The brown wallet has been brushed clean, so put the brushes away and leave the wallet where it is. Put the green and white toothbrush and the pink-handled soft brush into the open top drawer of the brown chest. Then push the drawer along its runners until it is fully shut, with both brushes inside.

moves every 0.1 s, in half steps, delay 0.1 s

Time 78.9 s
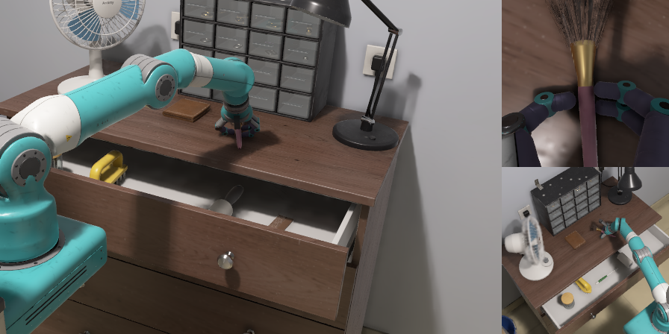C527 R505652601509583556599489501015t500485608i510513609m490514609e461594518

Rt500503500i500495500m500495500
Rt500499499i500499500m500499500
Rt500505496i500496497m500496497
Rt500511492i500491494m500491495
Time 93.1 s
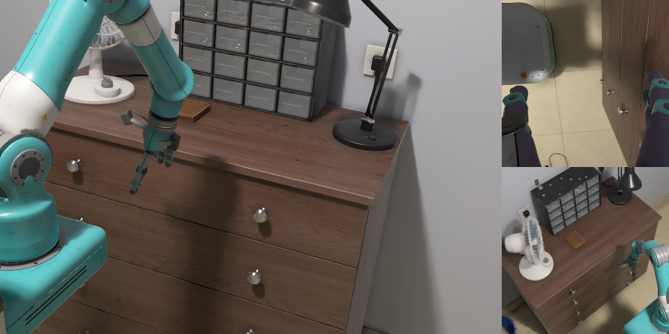C527 R459651536481597515538493592106t500436622i510563623m490563623e443546493

done
